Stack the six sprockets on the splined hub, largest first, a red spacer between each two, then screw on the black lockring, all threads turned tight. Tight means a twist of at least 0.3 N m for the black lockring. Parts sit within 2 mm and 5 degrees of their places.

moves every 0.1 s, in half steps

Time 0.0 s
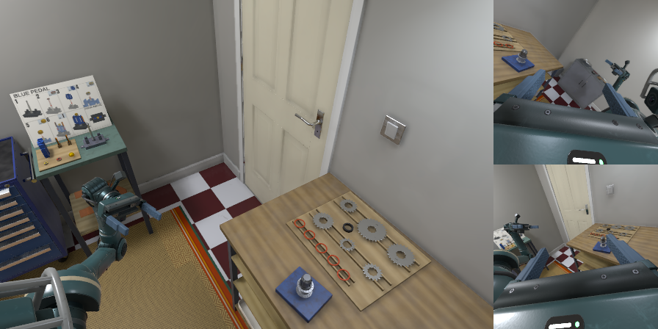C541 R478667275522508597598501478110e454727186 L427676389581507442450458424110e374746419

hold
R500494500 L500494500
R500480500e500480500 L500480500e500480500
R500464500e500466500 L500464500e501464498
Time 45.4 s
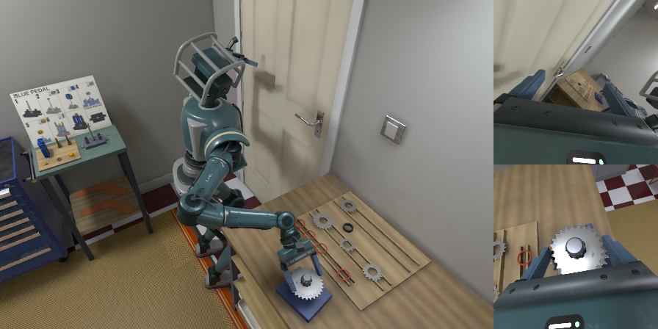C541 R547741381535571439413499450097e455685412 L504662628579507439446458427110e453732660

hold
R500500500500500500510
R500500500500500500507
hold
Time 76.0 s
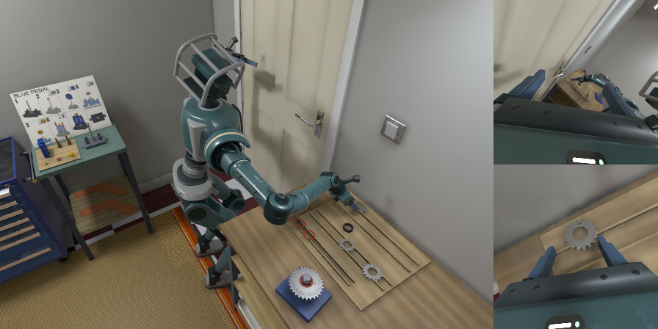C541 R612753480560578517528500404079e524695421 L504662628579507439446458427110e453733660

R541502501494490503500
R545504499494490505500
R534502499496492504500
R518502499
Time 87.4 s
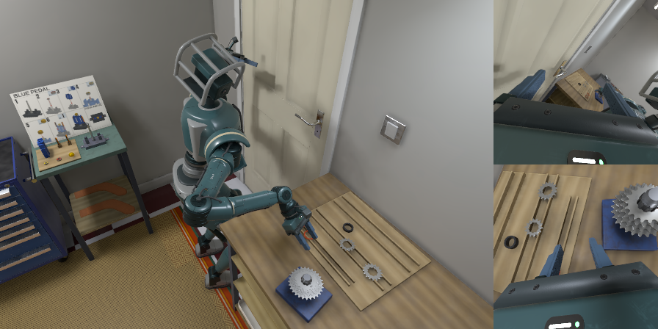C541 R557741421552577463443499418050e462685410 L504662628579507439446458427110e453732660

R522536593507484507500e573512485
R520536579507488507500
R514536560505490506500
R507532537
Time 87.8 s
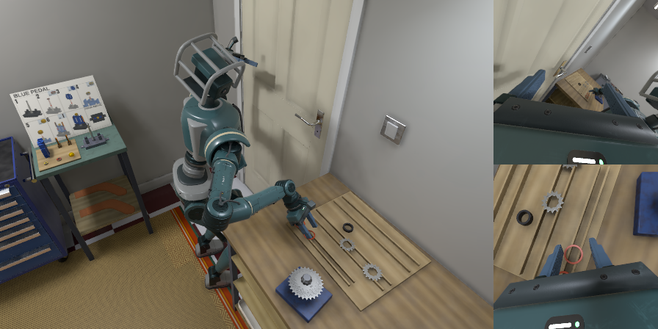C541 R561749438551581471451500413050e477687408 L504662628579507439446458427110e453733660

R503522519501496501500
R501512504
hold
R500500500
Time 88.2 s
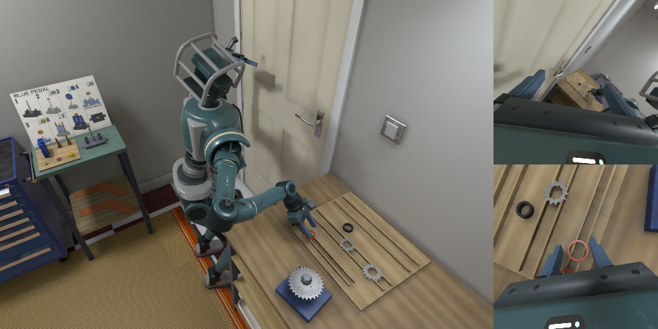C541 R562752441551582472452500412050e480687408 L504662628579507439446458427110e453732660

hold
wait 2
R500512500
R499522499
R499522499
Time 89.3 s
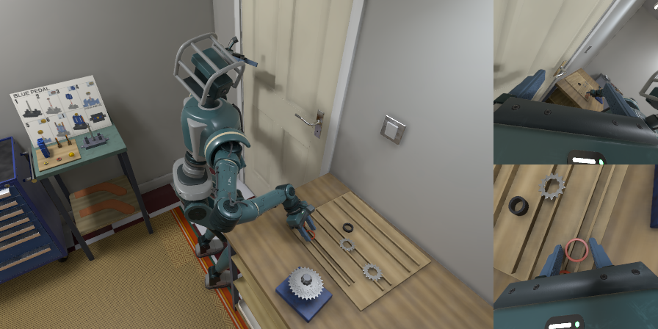C541 R562757440551582472452500413050e482687408 L504662628579507439446458427110e453732660

R500500500500500500491
hold
hold
hold
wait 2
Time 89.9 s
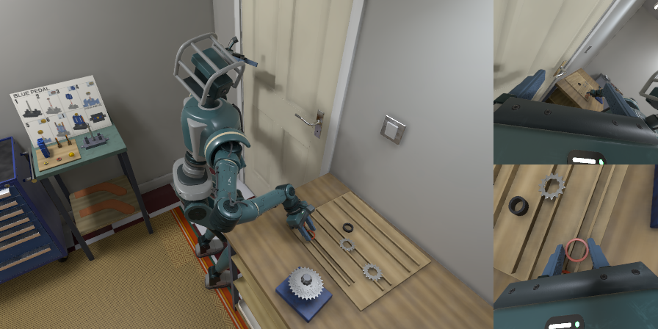C541 R562757440551582472452500413044e482687408 L504662628579507439446458427110e453733660

R501486499
R500470494
R493458474500504500500
R488452448500508500500
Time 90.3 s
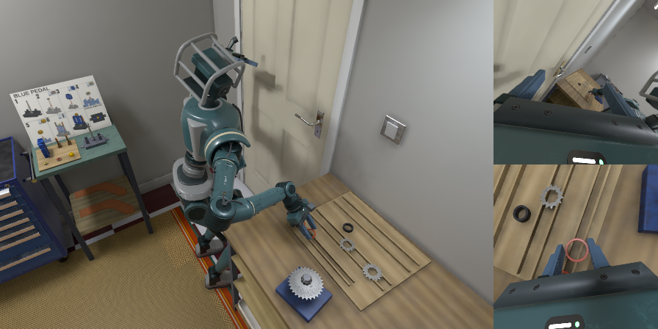C541 R561750436550582471450500414044e478686408 L504662628579507439446458427110e453733660

R482454424500510500500
R479458408500512500500e426494513
R476460403500514500500e430498515
R477462400500514500500
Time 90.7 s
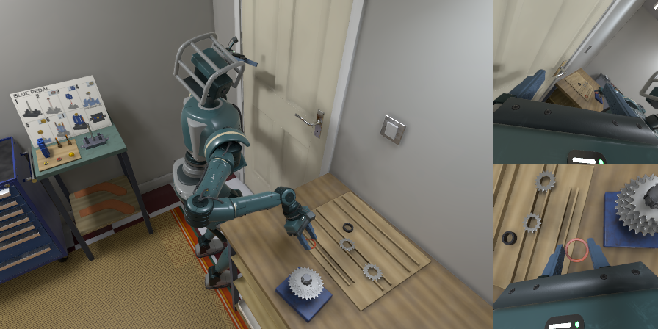C541 R556741417547582467442500419044e462684410 L504662628579507439446458427110e453732660

R477460400500514500500
R476462403500516500500
R477464400499516499500
R476472403497514500500e478498509
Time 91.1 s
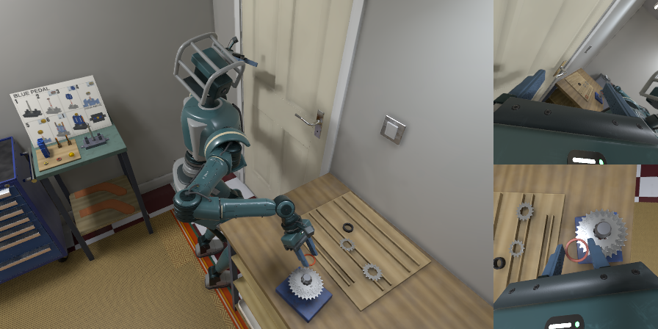C541 R551733395543582462433501426044e453682413 L504662628579507439446458427110e453733660

R479484414499512501500e486504505
R484494431500510500500e491504502
R489502456500508500500e497504500
R494506478e500500500
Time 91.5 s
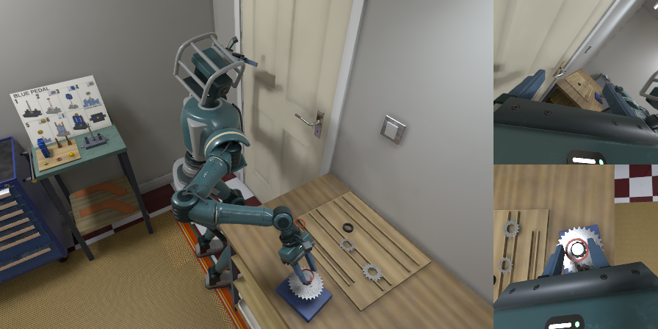C541 R548732382541582459428501430044e451683414 L504662628579507439446458427110e453732660

R499504493e500498500
hold
hold
hold
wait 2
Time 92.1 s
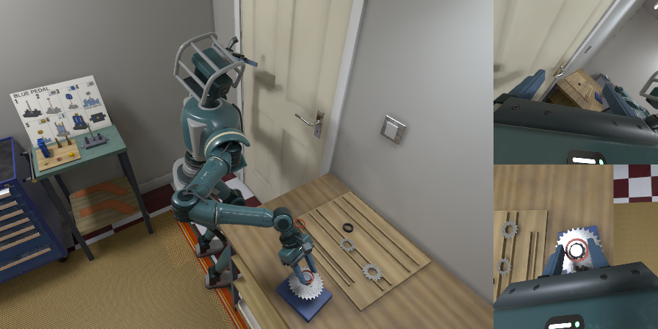C541 R548732381540582459428501430044e451683414 L504662628579507439446458427110e453733660

R501508501497500500500
R501518504
R501522504
R501522501
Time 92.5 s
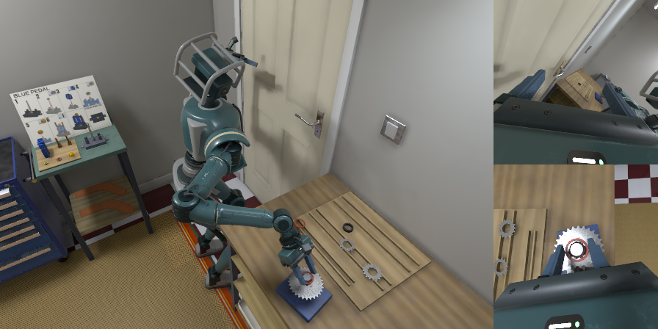C541 R548735382540581458428500430044e452683414 L504662628579507439446458427110e453733660

R500518500
R500514500
hold
R500502500
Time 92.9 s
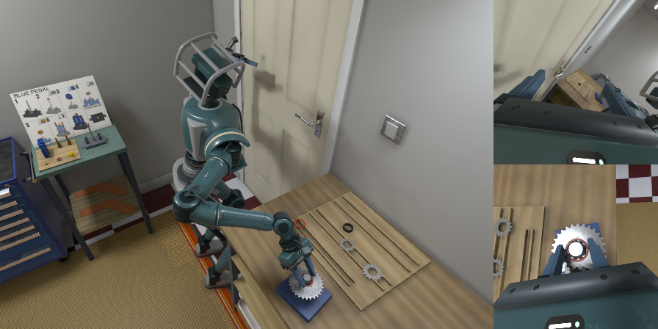C541 R548738382540581458428500430044e452683414 L504662628579507439446458427110e453733660

hold
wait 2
R500498500500500500527
R500496500
R500484500
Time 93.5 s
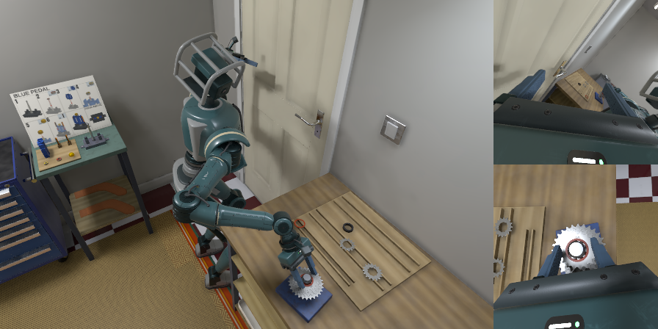C541 R548737382540581458428500430059e452683414 L504662628579507439446458427110e453732660

R504470502
R529466509499498499500
R556472517499494499500e542508484
R578490521497492497500
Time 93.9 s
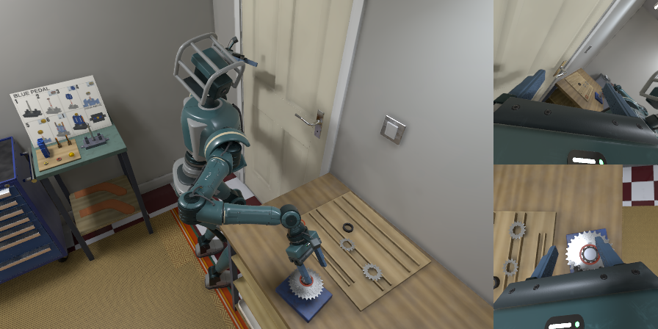C541 R556731384542581459430500428071e456683412 L504662628579507439446458427110e453733660

R591510526496490496500
R595524527496490496500
R592530527497490497500
R592534527497490497500
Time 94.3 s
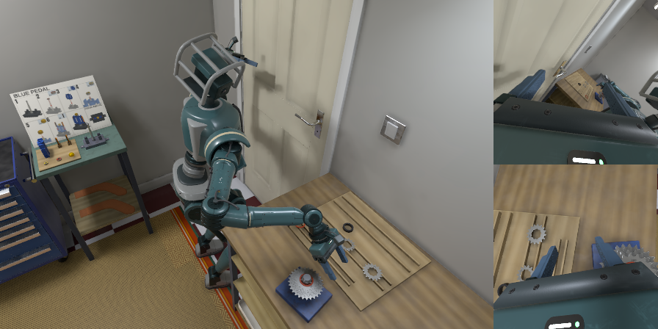C541 R577736390547579460436500423071e474685408 L504662628579507439446458427110e453732660

R592534527496490496500
R589534527496490496500
R589532527497492494500
R589532527497492494500
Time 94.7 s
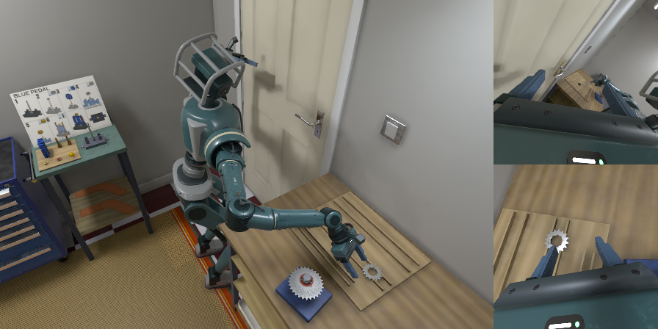C541 R597744396553576462441500419071e493687408 L504662628579507439446458427110e453732660

R585532525497490497500
R571532522497492497500
R553532517497494497500
R529526509
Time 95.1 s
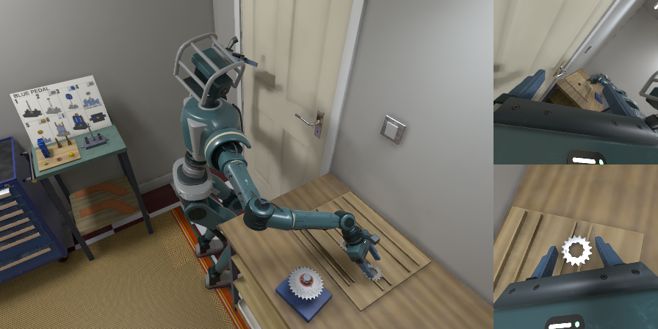C541 R612751400556574464446500416071e508691412 L504662628579507439446458427110e453732660

R510516502
R501508499
hold
hold
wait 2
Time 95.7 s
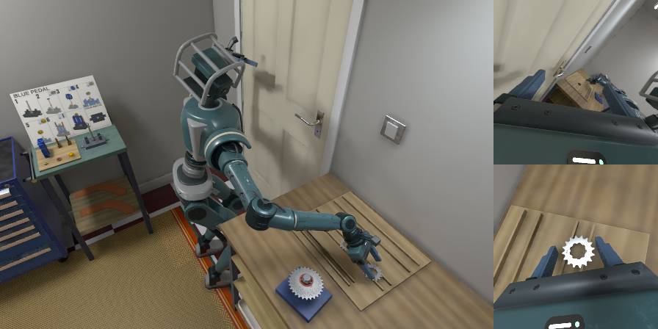C541 R612753400556574463446500416071e509692413 L504662628579507439446458427110e453732660

R500512500
R500522500
R500524500500498500500
R500516500
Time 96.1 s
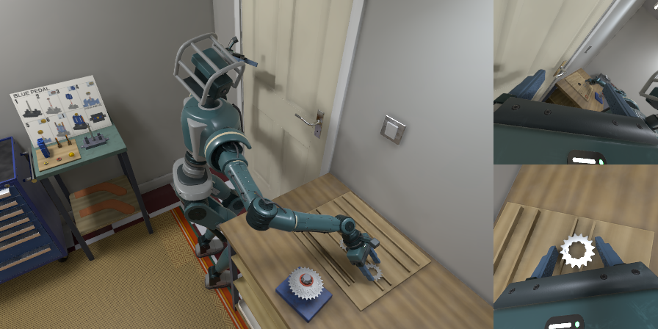C541 R612757400556574464446500416071e510692413 L504662628579507439446458427110e453733660

R500508500
hold
hold
hold
R500498500500500500488
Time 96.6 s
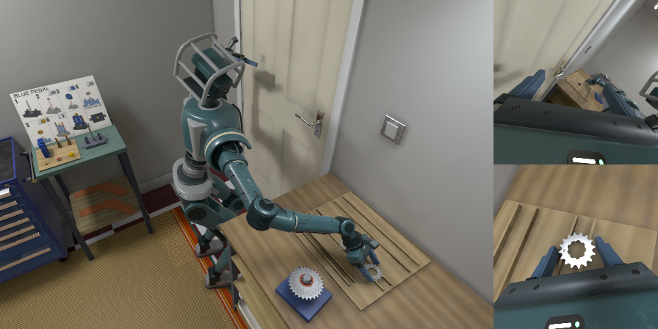C541 R612758400557574464446500416071e510693413 L504662628579507439446458427110e453732660

hold
R500500500
hold
hold
hold
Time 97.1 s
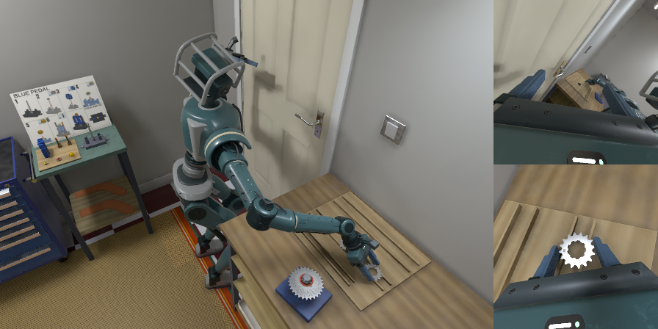C541 R612757400557574464446500416065e510693413 L504662628579507439446458427110e453732660

R500488500
R496474498500502500500
R481460493500506500500
R460452488501510499500
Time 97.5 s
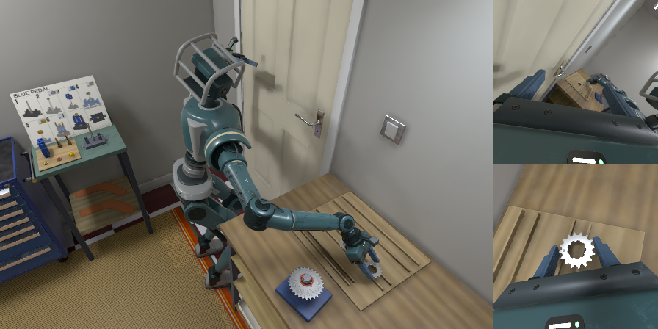C541 R609751399556574462444500417065e508691412 L504662628579507439446458427110e453732660

R436452480501516499500
R418458475500522500500e432486481
R409460472500522500500e423488483
R408462473500522500500e423488489
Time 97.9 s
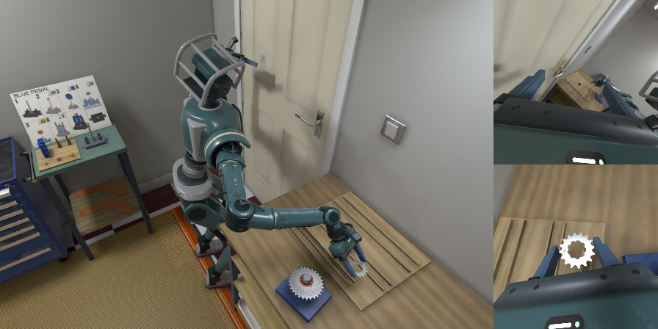C541 R591741394550574454432500427065e493688408 L504662628579507439446458427110e453732660

R408462473501524501500e427490494
R411462473501524501500e431492498
R408462473500524500500e426490502
R405468473500524500500e427488506
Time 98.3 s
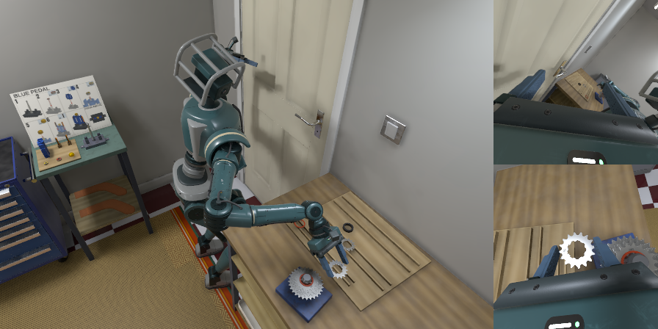C541 R571733388541574446420501440065e476686408 L504662628579507439446458427110e453733660

R404478471500524500500e427494509
R407488471500524500500
R419498476500520500500
R434502481500516503500
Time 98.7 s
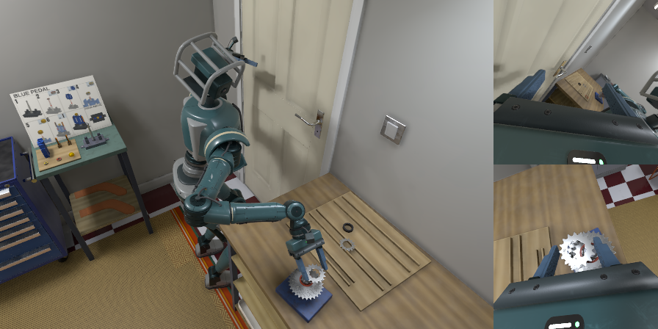C541 R552731383532574440411501454065e461684411 L504662628579507439446458427110e453733660

R457504488500512503500
R479506495500506500500
hold
hold
hold
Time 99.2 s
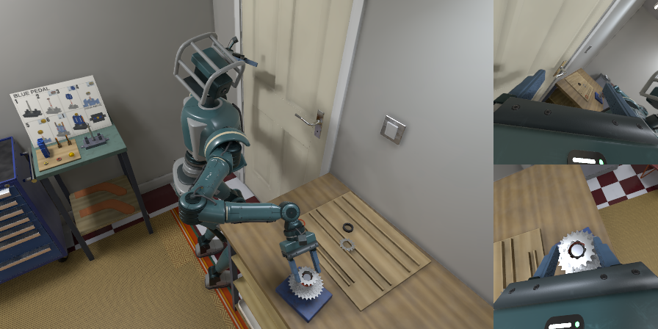C541 R547732381529574439410500457065e457683412 L504662628579507439446458427110e453733660

R500500500
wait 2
R500502500
R500506500
R500510500499500501500
R500512500
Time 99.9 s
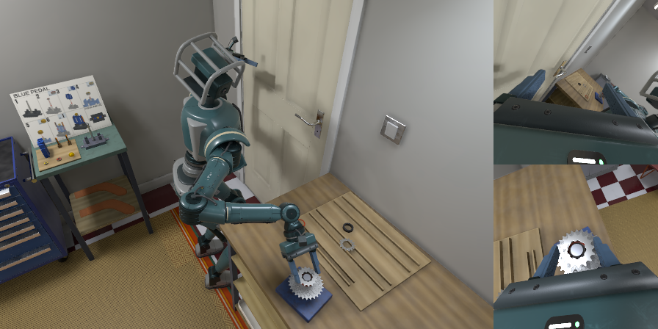C541 R547733381528574439410499457065e457683412 L504662628579507439446458427110e453732660

R500512500
R500510500
R500510500
R500512500
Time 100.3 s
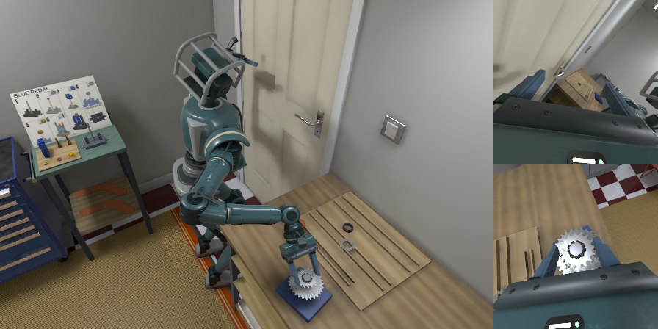C541 R547736381528574439410499457065e458683412 L504662628579507439446458427110e453732660

R500512500
R500510500
R500508500
hold
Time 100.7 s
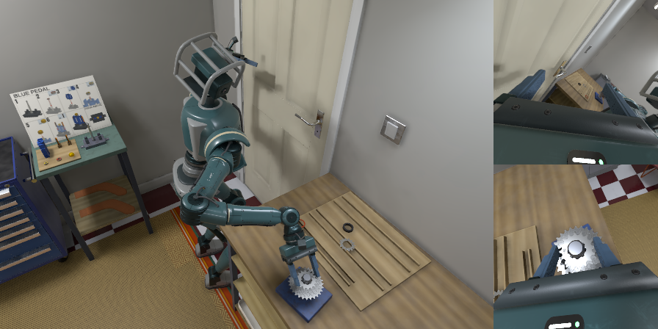C541 R547738381528574439410499457065e458683411 L504662628579507439446458427110e453732660

hold
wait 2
R500500500500498500510
R500500500500498500507
hold
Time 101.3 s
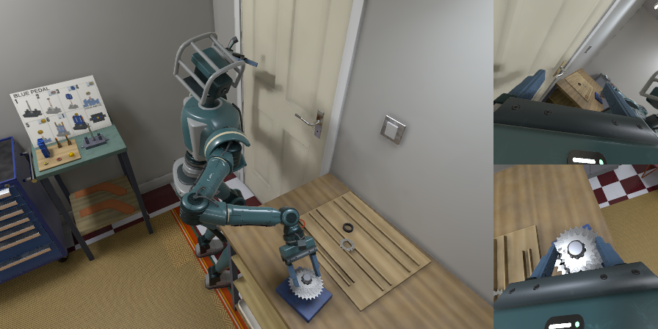C541 R547738381529574439410499457072e458683411 L504662628579507439446458427110e453732660

hold
R500494500
R500482500
R500472500e499504501
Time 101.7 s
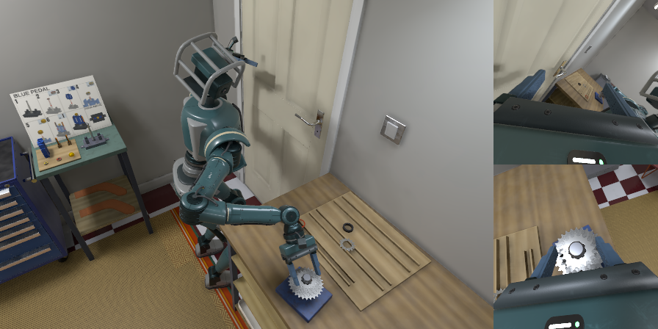C541 R547735381529574439410499457072e458683412 L504662628579507439446458427110e453732660

R500468500
R500472500
hold
R500496500
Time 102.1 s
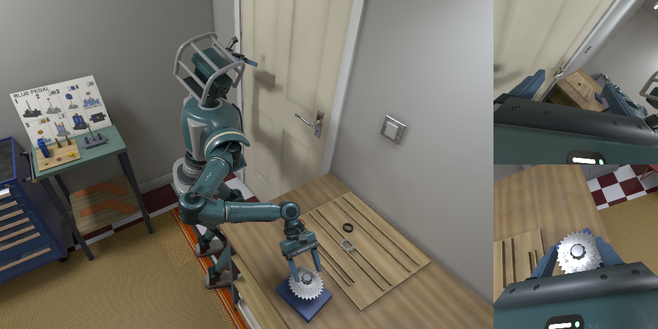C541 R547731381529574439410499456072e457683412 L504662628579507439446458427110e453732660

hold
R500500500
R500500506500502500478
R502500523501500501500
R505502544504500502500
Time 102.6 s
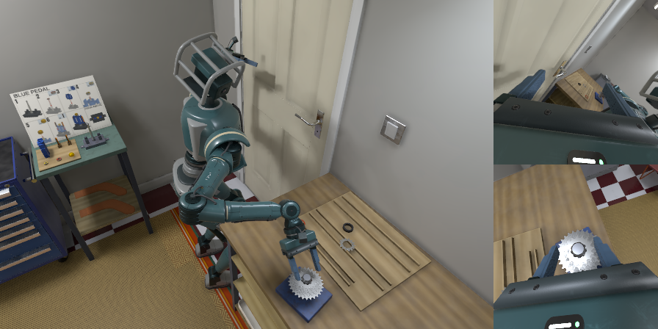C541 R547731384528574439410499457061e457683412 L504662628579507439446458427110e453732660

R508508571507500502500
R510516594508498503500
R509524605508498503500e536510489
R510530607508498503500e552512488
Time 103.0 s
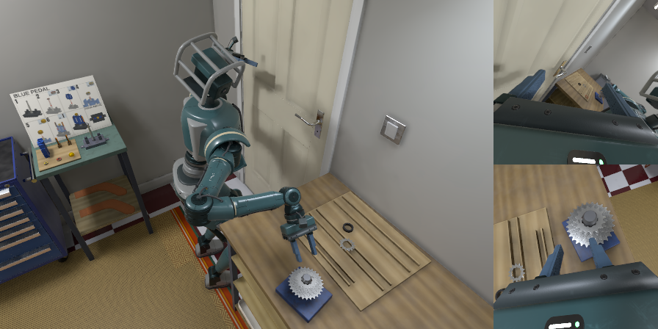C541 R549734403527578444410500456050e463684410 L504662628579507439446458427110e453733660

R510534607510498505500e561510487
R509534608510498505500e575510491
R510532610510498505500e585512493
R509532608510498505500e591516496
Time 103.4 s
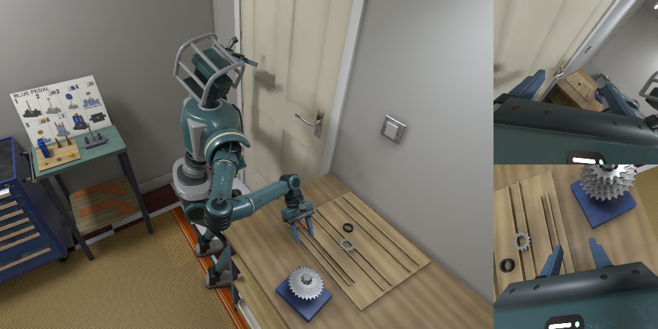C541 R551741426526582449411500455050e479686408 L504662628579507439446458427110e453733660

R509534608510498505500
R510534604508500503500
R507534588508500503500
R505532568507498502500
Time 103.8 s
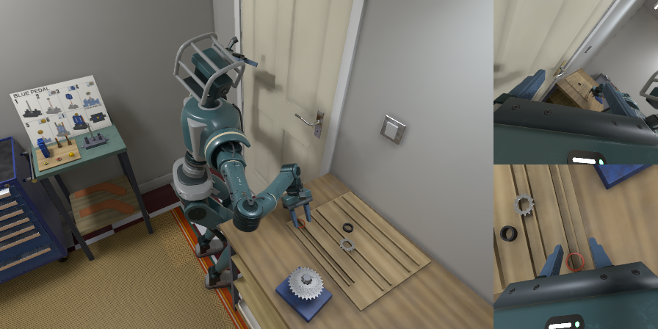C541 R553748449524586454411500454050e501690410 L504662628579507439446458427110e453733660

R503528536
R501520513501500501500
hold
R501502501
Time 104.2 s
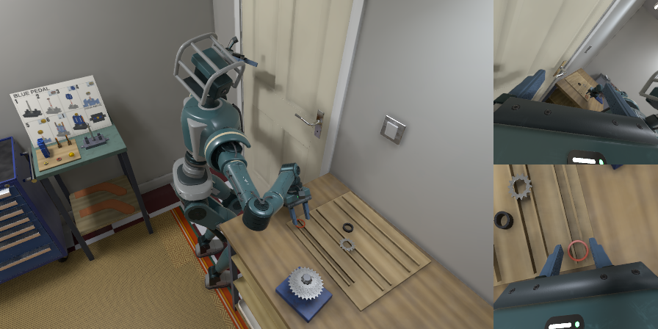C541 R553753453523587456411500454050e507691412 L504662628579507439446458427110e453733660

hold
hold
hold
R499512499
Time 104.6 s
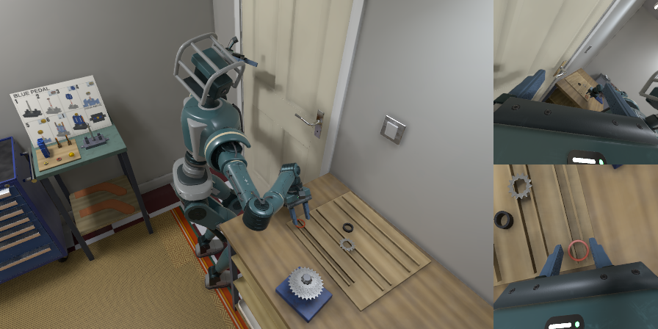C541 R553753454523587456411500454050e507691412 L504662628579507439446458427110e453732660

R497522500
R497522500
R500516500
R500510500
